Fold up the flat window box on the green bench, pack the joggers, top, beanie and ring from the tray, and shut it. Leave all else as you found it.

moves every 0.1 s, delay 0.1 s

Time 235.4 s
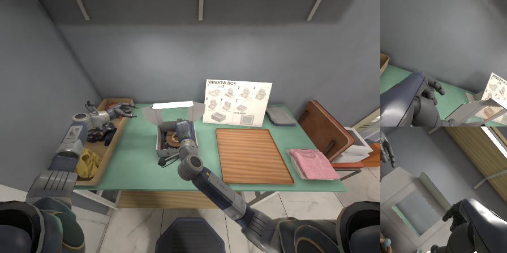C549 R493621351505566575467430563034t515514624i515580625m506544574r490540566l478539560e556637249 L423626386593534511512500401034t515487624i516420625m506456574r490460566l479461560e397606279 E500549

R524498501507487490500
R521497500506489492500
R518498500505490493500
R517498500505491494500
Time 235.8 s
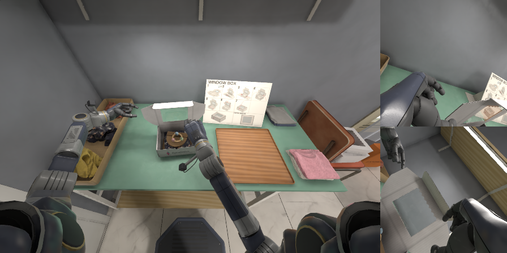C549 R502620352499559581448431550034t515514624i515580625m506544574r490540566l478539560e553637235 L423626386593534511512500401034t515487624i516420625m506456574r490460566l479461560e397606280 E500549

R517498500505492494500
R516499500504492494500
R515499500504492494500
R517499500505491493500
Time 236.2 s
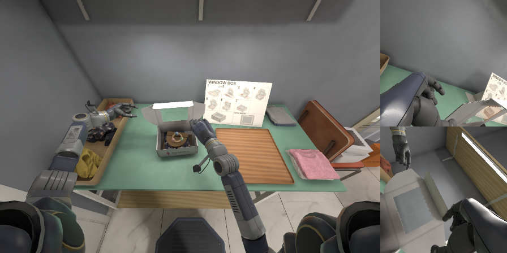C549 R509620352495554584437433539034t515514624i515580625m506544574r490540566l478539560e551637231 L423626386593534511512500401034t515487624i516420625m506456574r490460566l479461560e397605279 E500549

R519498500505489492500
R521497501506488492500
R524497501507487491500
R526498502507486491500
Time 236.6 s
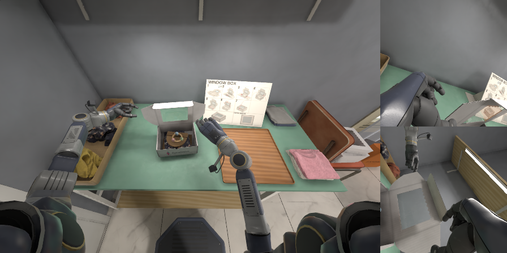C549 R518619353486548587424439522034t515514624i515580625m506544574r490540566l478539560e550637234 L423626386593534511512500401034t515487624i516420625m506456574r490460566l479461560e397605279 E500549

R529497504506485491500
R529497506502487495500
R522498508494492503500
R513500509488498510500
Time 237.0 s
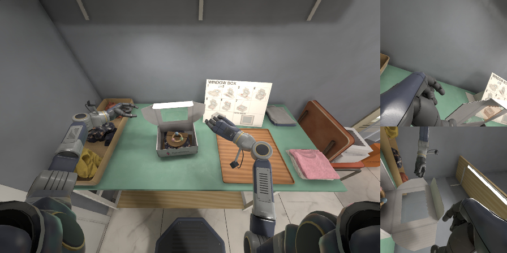C549 R528618356474547584418443506034t515514624i515580625m506544574r490540566l478539560e554637244 L423626386593534511512500401034t515487624i516420625m506456574r490460566l479461560e397606279 E500549

R507501509486501512500
R505501509486503512500
R504501509486504512500
R504501509486504512500
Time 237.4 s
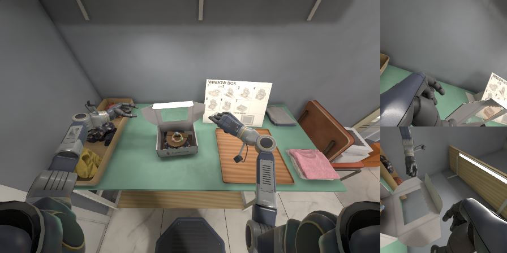C549 R530619360466558574430432522034t515514624i515580625m506544574r490540566l478539560e556637250 L423626386593534511512500401034t515487624i516420625m506456574r490460566l479461560e397606279 E500549

R504501508486503513500
R504501508486503513500
R503501509487504512500 L501499499
R504501509487504512500
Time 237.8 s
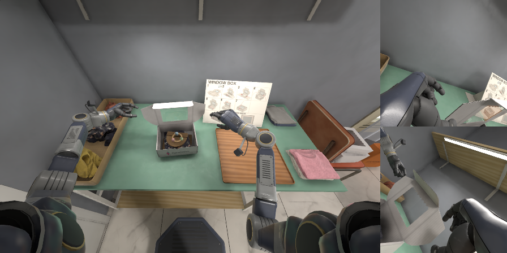C549 R531620363458566563445426540034t515514624i515580625m506544574r490540566l478539560e558636254 L423626386593534511512500401034t515487624i516420625m506456574r490460566l479461560e397606279 E500549

R504501508487503512500
R504501508486503512500
R505502509486503512500
R505502509487504512500
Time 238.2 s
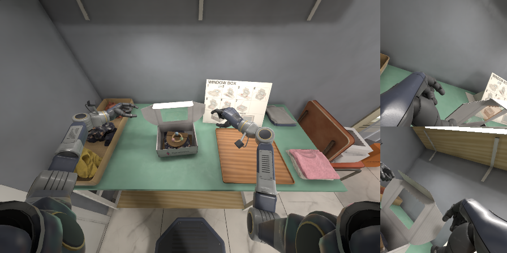C549 R532621367448569551461428558034t515514624i515580625m506544574r490540566l478539560e559635258 L423626386593534511512500401034t515487624i516420625m506456574r490460566l479461560e397606279 E500549

R504502508487504512500
R504501508487503512500
R504502509486503512500
R504502509486504512500
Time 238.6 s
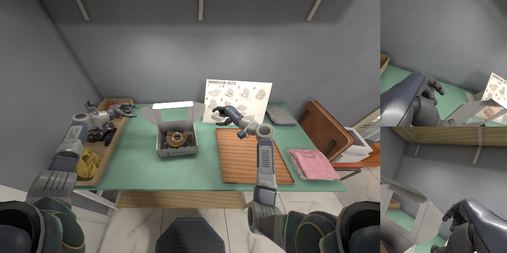C549 R533622371437567539477436573034t515514624i515580625m506544574r490540566l478539560e561634263 L423626386593534511512500401034t515487624i516420625m506456574r490460566l479461560e397606279 E500549

R504502508486504512500
R505502508487503512500
R505503509487503512500
R505502509487503512500
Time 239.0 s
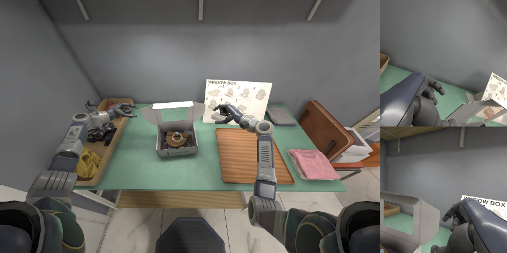C549 R535623375427562529492450586034t515514624i515580625m506544574r490540566l478539560e562632267 L423626386593534511512500401034t515487624i516420625m506456574r490460566l479461560e397606279 E500549

R504503508486504512500
R504502508486504512500
R504503508487503512500
R504503508487503512500
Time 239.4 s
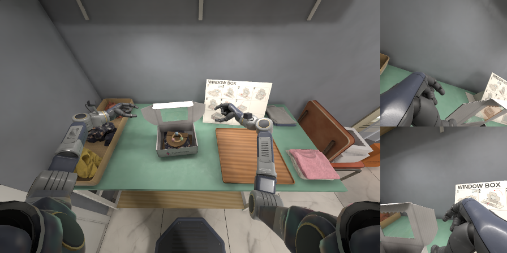C549 R536624379418552521504468595034t515514624i515580625m506544574r490540566l478539560e563630271 L423626386593534511512500401034t515487624i516420625m506456574r490460566l479461560e397606279 E500549

R504503508486503512500
R504502508487503512500
R503503507488503511500
R503503506489503510500
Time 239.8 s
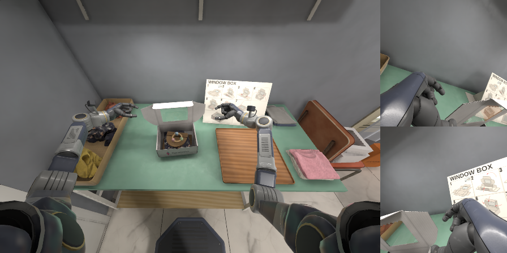C549 R537625382410540516512489599034t515514624i515580625m506544574r490540566l478539560e564628275 L423626386593534511512500401034t515487624i516420625m506456574r490460566l479461560e397606279 E500549

R503502504491503507500
R502500502494502505500
hold
hold
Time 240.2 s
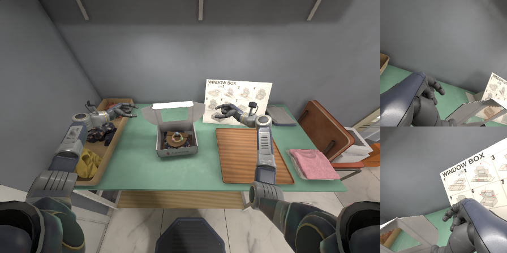C549 R537626384407534515516500599034t515514624i515580625m506544574r490540566l478539560e564628276 L423626386593534511512500401034t515487624i516420625m506456574r490460566l479461560e397606279 E500549

hold
R501500499 B504500505
B510500513
B513500516
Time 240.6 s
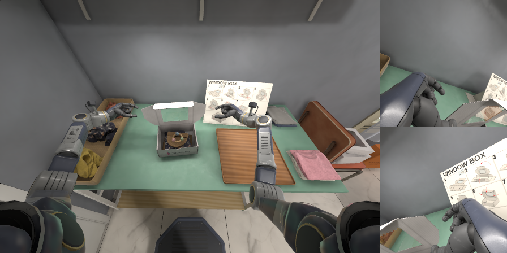C549 R537626384407534515516500599034t515514624i515580625m506544574r490540566l478539560e564628277 L422625387593534511512500401034t515487624i516420625m506456574r490460566l479461560e397606280 E500549

B509500510
hold
hold
hold
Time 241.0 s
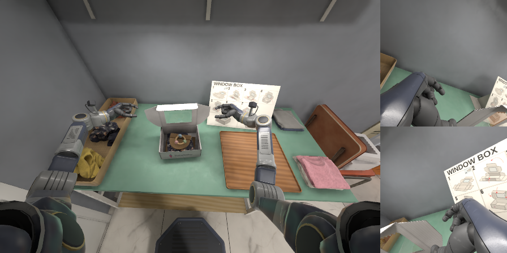C549 R537626383407534515516500599034t515514624i515580625m506544574r490540566l478539560e564628275 L423626386593534511512500401034t515487624i516420625m506456574r490460566l479461560e397606278 E500549

hold
hold
hold
hold
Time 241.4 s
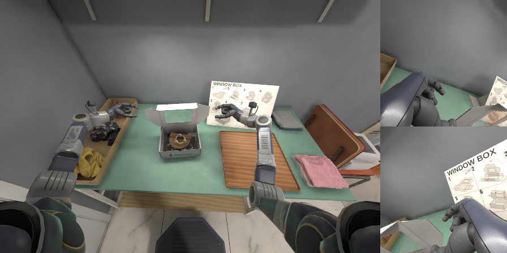C549 R537626384407534515516500599034t515514624i515580625m506544574r490540566l478539560e564627276 L423626386593534511512500401034t515487624i516420625m506456574r490460566l479461560e397605279 E500549

hold
hold
R497499505500498500500t500503500i500497500 L507499495500498500500t500496500i499503500
R493500511500495500500t500505500i500495500 L514500493500496500500t500494500i499505500
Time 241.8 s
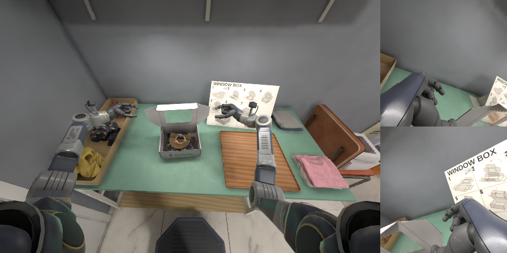C549 R537626385407534514515500599033t515514624i515580625m506544574r490540566l478539560e564627278 L424626386593534512513500401032t515486624i515421625m506456574r490460566l479461560e397607278 E500549

R491500512500494500500i500495500 L518500492500495500500
R490499510500496500500t500504500i500495500 L519499492500495500500t500496500i500504500
R487499506500497500500t500504500i500495500 L520499493501496500500t500496500i500504500
R485499502t500504500i500495500 L520499495501498500500i500504500
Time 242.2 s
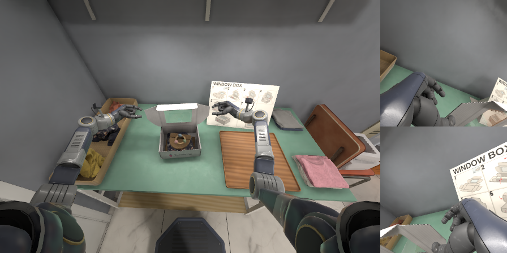C549 R532626389406534507507500600024t515520624i515573625m506543574r490540566l478539560e564623284 L431626383592534519520500402024t515480624i515426625m506456574r490460566l479461560e398613270 E500549

R485499499t500504500i500495500 L519499498500499500500t500496500i500504500
R486499499500500500500t500504500i500495500 L517499499t500496500i500504500e501501500
R486500499t500504500i500495500 L516499500t500496500i500504500e501500502
R488500498t500504500i500495500 L513499500t500496500i500504500e502500502
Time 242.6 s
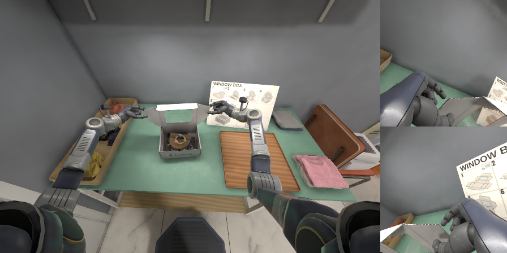C549 R525626390406534506507500600016t516525624i515567626m506544574r490540566l478539560e562623284 L438626383592534520521500402017t515475624i515431625m506456574r490460566l479461560e399614269 E500549

R493499498t499504500i500495500 L509499499t500496500i500504500e502500502
R498499498t499505500i500495500 Lt500496500i500504500e501500502
Rt499505500i500494500 Lt500496500i500504500
Rt500505500i500494500 Lt499496500i500504500
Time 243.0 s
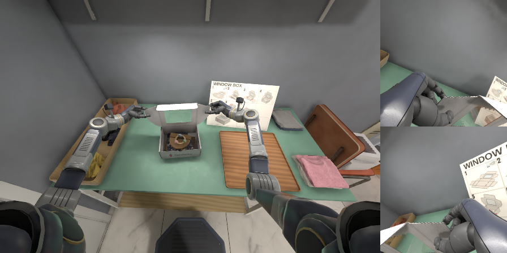C549 R524626389406534506507500600007t515530625i515561626m506544574r490540566l478539560e561624283 L441626383592534520521500402010t516471624i515435625m506456574r490460566l479461560e399615269 E500549

Rt501505500i501494500 Lt499496500i500504500
Rt500505500i501494500 Lt500495500i501504500
Rt500505500i501494500 Lt500495500i500505500
Rt500505500 Lt500495500i500505500
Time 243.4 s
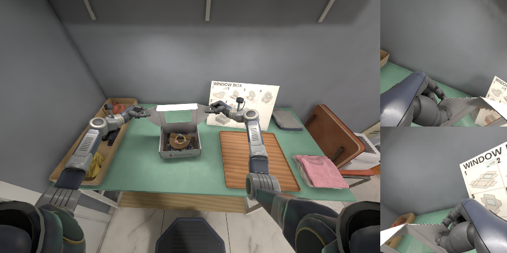C549 R524626389406534506507500600000t515536625i516554626m506544574r490540566l478539560e561624283 L441626383592534520521500402001t515465625i516441625m506456574r490460566l479461560e399615269 E500549

Rt500505500i500497499 Lt500495500i500505500
Rt500502499i500497499 L501500499500499500500t500495500i501505500
R500500497500503500500t501509497i502491497m500500499r500500499l501501499 L501500497500496500500t500495500i501505500
R500500495500507500500t502517493i503484493m500500497r500500497l501500497 L501500495500493500500t500496499i500504499
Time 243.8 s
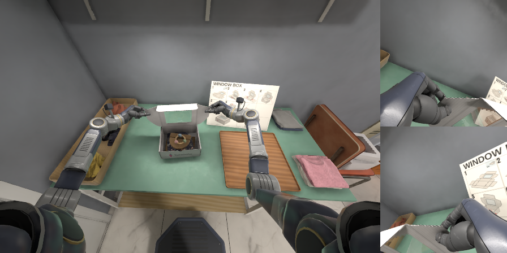C549 R524626389406534508509500600000t515537625i517550625m506544574r490540566l478539559e561624282 L441626383591534522523500403000t515460625i516446626m506456574r490460566l479461560e399615268 E500549

R500499493500509500500t502522491i503481491l501500497 L502499493500491500500t501489496i502511496m500500498r500500498l500500498
R500499492501510500500i503482492m500500497r500500497l501500497 L502499493500490500500t501482492i503517492m500500497r500500497
R500499493501510500500m500500497r500500497l501501497 L502500493500490500500t502481491i504519491m500500497r500500497l501500497e497503486
R501499494500510500500t503520492m500500497 L501500494500490500500t503480492i504520491m500500497r500500497
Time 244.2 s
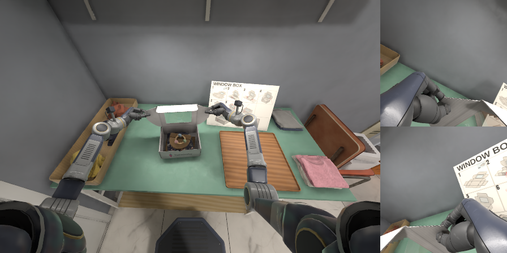C549 R524626387409534521523500597000t514539624i517550625m506544570r490540562l479539555e559629275 L441626381587534535537500407000t515458624i516447625m506456572r490460564l479461557e399618261 E500549

R500499494500510500500m500500497r500500497l500500498 L501499494500490500500m500500497r500500497l501499497
R500499495500510501500m500500497l500500498 L502499494500490500500m500500497r500500497
R500499495500510501500m500500497r500501497l500500498 L502499495501490500500t503481492m500500497r500500497l500500498
R500499495500511500500 L503499495501490500500m500500497r500499497l500500498
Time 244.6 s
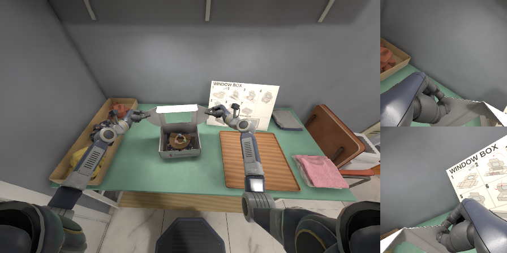C549 R524626386413534535537501593000t514538624i517550625m506544566r490540559l479540553e556632268 L441626380581534548551500414000t515458624i516447625m506456568r490460560l479460554e399619256 E500549

R499499495501511500500m500500497r500501498l500501499 L504498496500490500500
R499499496501510500500 L504498496500490500500m500500497r500499498l500499498
R498500496500510500500 L503499496500490500500
R498500495500510500500m500501499r500501499l500501499 L503500496500490500500
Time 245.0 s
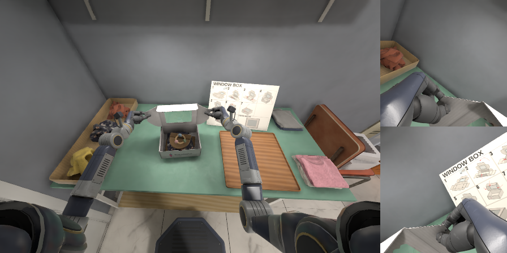C549 R523626385419534548551500586000t514539624i517550625m506544563r490541557l478541552e553634263 L442626379573534559563500422000t515458624i516447626m506456564r490459557l478459552e411628252 E500549

R498499495500510500500 L503499496500490500500m500499498r499499499l500499499
R498499495500510500500 L503499496500490501500
R498499495500510500500 L503499495500490501500
R498500495500510500500 L504499494500490500500r500499499
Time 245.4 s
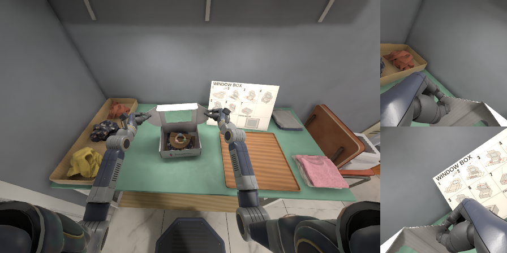C549 R522626383427534559563500578000t514538624i517550625m506545563r490542556l478542551e550635258 L443626378564534569574500432000t515458624i516447626m506455563r490458557l478458551e425634250 E500549

R496500492500510500500 L506500492500489500500
R494500489501511500500 L507500490501489500500
R493500487501511500500 L509500489501490500500
R491499487500510500500 L512500488500490501500
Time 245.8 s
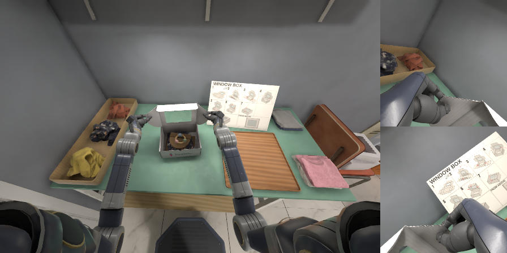C549 R521626380437534570574500567000t515539624i517550625m506545563r490542556l478542551e547636254 L445626375552534578583500445000t515457624i516446626m506455563r490457556l478458551e436637246 E500549

R488500485500508500500 L516500487500492501500
R486500485500507500500 L518500487500494500500
R489500490 L513500492500496500500
L506499497
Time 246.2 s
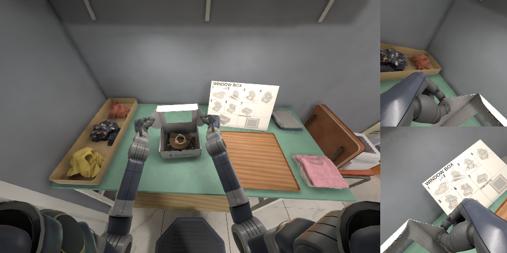C549 R517626375445534576581500559000t515539624i517550625m506545563r490542556l478542551e546637251 L449626370543534583589500454000t515458624i516447626m506455563r490457556l478458551e441637243 E500549

hold
hold
R497500497500496500500t502515494i502486494r500501500 L504500498500505500500t502486495i503516494
R495500495500492500500t501505498i501495498 L506499496500509500500t501495498i501505498
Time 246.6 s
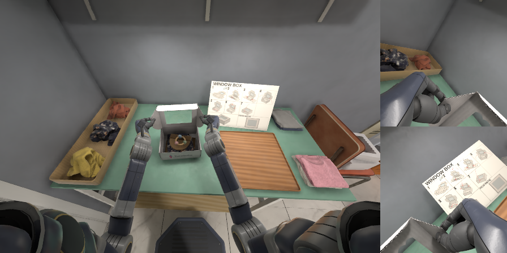C549 R516626375443534575580500560000t516538624i517550625m506545563r490542556l478542551e546637250 L450626370545534582588500452000t516458624i516446626m506455563r490457556l478458551e441637242 E500549

R495499495500489499500t500499500i500501500r500499500 L506499495500511500500t500501500i500499500
R495499494500487500500t500498500i500501500r500499500 L506498496500512500500t499501500i499498500
R496499494500487500500t500497500i500502500 L506499496500513500500t499502500i499497500
R495499494500487500500t500497500i500502500 L507499495500513500500t500503499i500497499
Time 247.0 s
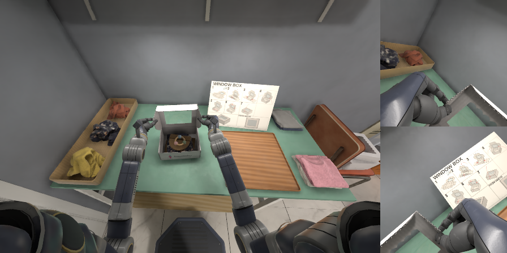C549 R514626372431534564568500573000t516535625i516555626m506545563r490542556l478542551e548637249 L453626368559535573578500438000t516461625i516442626m506455563r490457556l478458551e442637241 E500549

R494499494500487500500t500489500i499513499m500499505r500500503l500499504 L507499495501513500500t500513499i499490498m500501505r500500503l500502504
R494499494500488500500t499479499i499523497m500499504r500499503l500499503 L507499495501513500500t500523499i500481498m500501504r500501504l500501503
R495499495500488500500t499480499i499526496m500499507r500499507l501498506 L506499496500512500500t500521500i500478498m500501507r500502507l501502505
R497499496500487500500t500491499i500519496m500500505l500499503 L505499497500512500500t499511500i500483498m500501506r500501504l501500503
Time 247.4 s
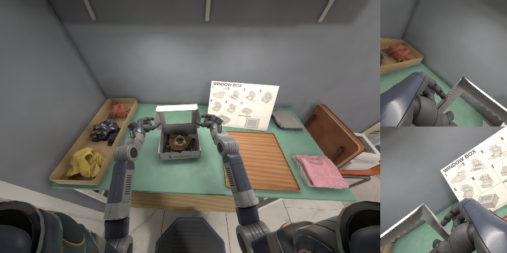C549 R511626370421534550554500584030t515516624i515578624m506543568r490541560l478540555e549637249 L456626366571534561565500424027t516481624i515422624m506456568r490459561l478460555e441637241 E500549

R498500497500487500500t500500501i500511498m500500506l500500503 L503499497500513500500i500491499m500500506r500499503l500500503
R498500497500488500500t500503501i500503500r500500502l500500502 L502500497500513500500r500500502l500500502e482498508
R498500497500488500500i500499501r500500502 L502500497500513500500t500499500i500501501r500501503
R499499497500487500500i500495502 L501500497500512500500i500504502m500500501l501500501
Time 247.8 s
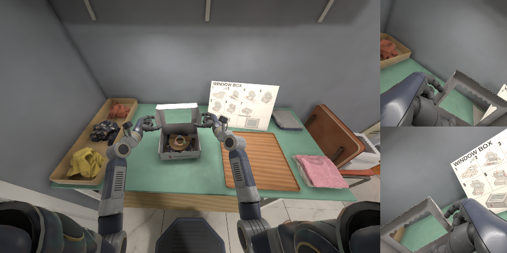C549 R510626368413535535537500593035t515516625i515588622m506543574r490540565l478539558e550637252 L457626364581534547550500413035t515484624i515413623m506456573r490459565l478460558e435637244 E500549

R500499497501487500500i500493503l501500501 L501499497500512500500i500506502l501500501
R501499497500487500500i501492503 L500499497500513500500i500507501
R502499498500487500500i501492502 L499499498500513500500i501507501
R502499499500488500500i501493501 L498499499500513500500i501507500
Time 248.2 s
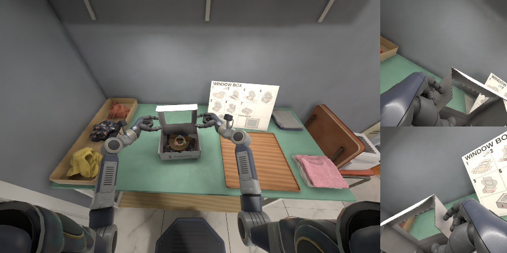C549 R510626367408534518519500598031t515517625i515581626m506543574r490540566l479539559e551636258 L457626363589534531533500406031t515484624i515419625m506457574r490460566l479460559e427635248 E500549

R502499500500488500500i501494500 L498499499500513500500i501506500
R503499501500487500500i501495500 L498499500500512500500
R504499501500487500500 L498499501500512500500i500503500
R504499501500488500500 L497499501500512500500
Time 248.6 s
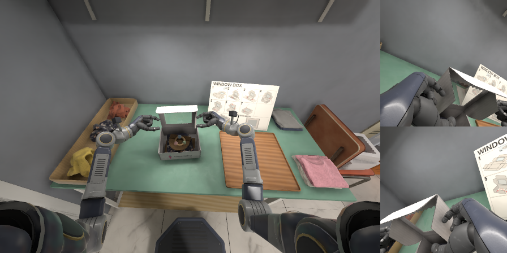C549 R511626367406535500500500600028t515517625i516575626m506543574r490540566l479539559e553633266 L457626363593534514515500401028t515483624i515424625m506457574r490460566l479460559e418631255 E500549

R504499502500488500500 L497500501500512500500i500501500
R503499502500488500500i500500499 L497500500500512500500
R502500501500490500500 L498499500500511500500i500499500
R504499500500491500500i499501500 L497498501500509500500
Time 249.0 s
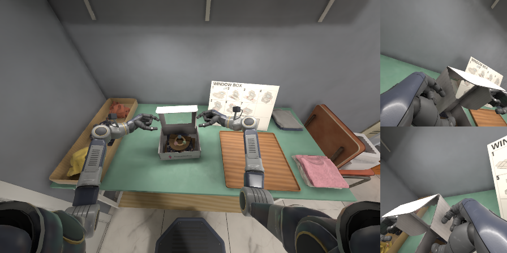C549 R512626367407534484483500599027t515517625i516575625m506543574r490540566l479539559e556629275 L455626363594534498497500400028t515483624i515425625m506457574r490460566l479460559e412626262 E500549

R512498502501493499500i499502500 L488498501500506501500i500498500e486488513
R523497505501495498500 L478498501501505503500
R532497506501495497500i500502500 L468497501501505504500
R535497509502494496500 L465496503501506504500
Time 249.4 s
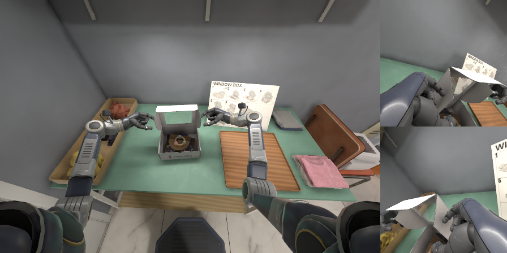C549 R521625369410537476474500597028t515517625i515577625m506543574r490540566l479539559e560625282 L446625364592537489488500401029t515483624i515423625m506457574r490460566l479460559e406621267 E500549

R529497517504494494500 L469496511503506506500
R519496524507493493500 L478497521506507508500
R508496530509493493500 L488496529508507509500
R500497532510494493500 L496496532509506509500
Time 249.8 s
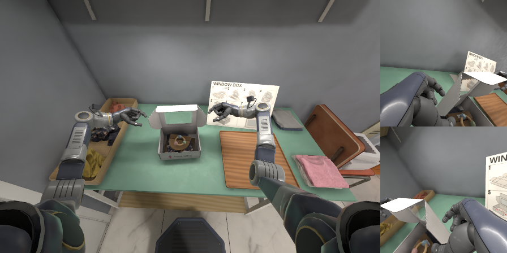C549 R530624379417547471464494593029t515517625i515577625m506543574r490540566l479539559e566612295 L436624372586548484478506403029t515483624i515423625m506457574r490460566l479460559e401610280 E500549

R496497527509496494500 L500496527508505507500
R497497519507497496500 L501497519506503505500
R499498509504499497500 L500498509504501503500
R500498501502500499500 L500499502
